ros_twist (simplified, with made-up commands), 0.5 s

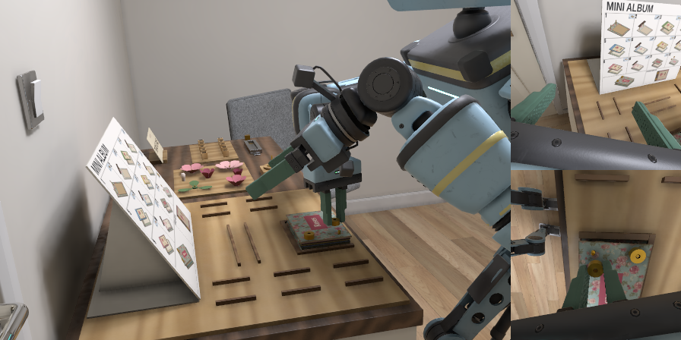R 406 26 62, -1 -1 -100, 94 35 -1, 21. L 557 310 257, 77 -27 -58, -34 -94 -1, 110. Base. Camera 604 1015 482, -4 -96 -29, -100 6 -7

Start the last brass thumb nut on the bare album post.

right_twist: {linear: {x: -0.008, y: 0.026, z: -0.004}, angular: {x: 0.00, y: 0.00, z: 0.00}}
right_gripper: {position: 0.000}
left_twist: {linear: {x: 0.000, y: 0.000, z: 0.000}, angular: {x: 0.00, y: 0.00, z: 0.00}}
left_gripper: {position: 0.110}
cmd_vel: {linear: {x: 0.000, y: 0.000}, angular: {z: 0.000}}
